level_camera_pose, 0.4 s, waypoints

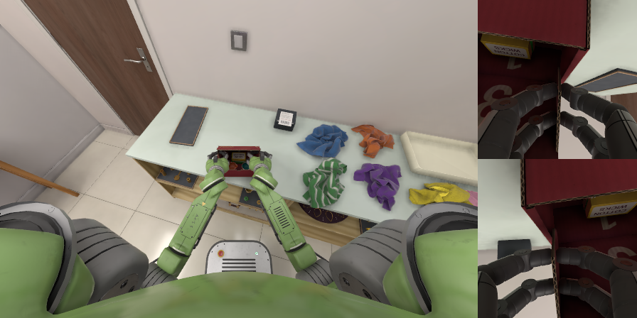R 93 638 431, 4 55 84, -99 -8 9, 0, tips 18 -9 130, 18 5 130, -18 7 131, -18 -7 131. L -92 630 417, -4 55 83, -99 8 -9, 0, tips 19 8 146, 18 -5 146, -18 -6 146, -18 8 146. Base. Head 0 57. Camera 761, 0 84 54, 100 0 0
R523660358504555584401492509000t500500500i500500500m500500500r500500500 L477657354496555583401508491000t500500500i500500500m500500500r500500500 B500500500 E500500

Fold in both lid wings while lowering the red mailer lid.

R524665356502536593400493505000t500507496i500489494m500488492r500513492 L477663352498536593400507495000t500487494i500517491m500519490r500481490
